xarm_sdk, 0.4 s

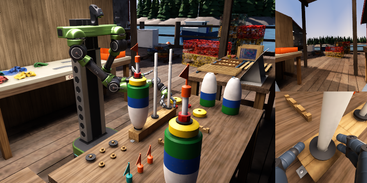R 690 109 81, 59 -60 -54, -61 -77 18, 65, tips 0 -43 145, 12 39 146, -12 40 147. L 177 442 231, -39 84 38, 88 46 -12, 126, tips 0 100 129, 12 -98 132, -12 -98 132. Base. Camera 1427 -1177 726, -59 73 -34, 78 63 -1
right.set_servo_cartesian([689.7, 109.4, 81.4, 161.3, -55.4, -22.9])
right.set_gripper_position(438)
right.move_thumb(0.0, -42.6, 145.1)
right.move_index(11.5, 38.6, 146.3)
right.move_middle(-11.5, 40.1, 147.1)
left.set_servo_cartesian([177.5, 441.9, 230.6, -17.8, -66.5, -45.7])
left.set_gripper_position(850)
left.move_thumb(0.0, 99.9, 129.2)
left.move_index(11.5, -98.5, 131.6)
left.move_middle(-11.5, -98.5, 131.6)
base.move(0.0, 0.0, 0.0)

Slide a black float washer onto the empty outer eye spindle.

right.set_servo_cartesian([679.9, 119.8, 88.6, 160.8, -55.2, -22.5])
right.set_gripper_position(445)
right.move_thumb(0.0, -43.7, 146.0)
right.move_index(11.5, 38.2, 146.1)
right.move_middle(-11.5, 39.7, 147.1)
left.set_servo_cartesian([193.6, 441.1, 229.3, -23.6, -62.7, -40.0])
left.move_thumb(0.0, 88.7, 136.7)
left.move_index(11.5, -89.3, 136.5)
left.move_middle(-11.5, -89.4, 136.5)
